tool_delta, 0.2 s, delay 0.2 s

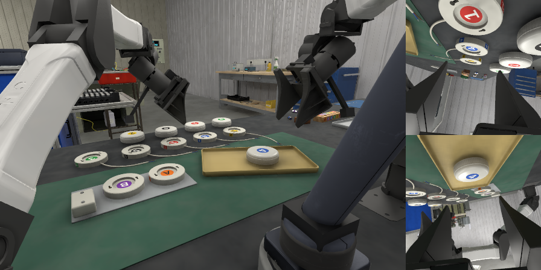R 201 129 505, -75 64 -18, 23 -1 -97, 75. L -77 157 649, 69 69 24, -35 3 93, 75. Camera 230, -1 31 95, 100 3 0

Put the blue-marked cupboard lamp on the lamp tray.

done
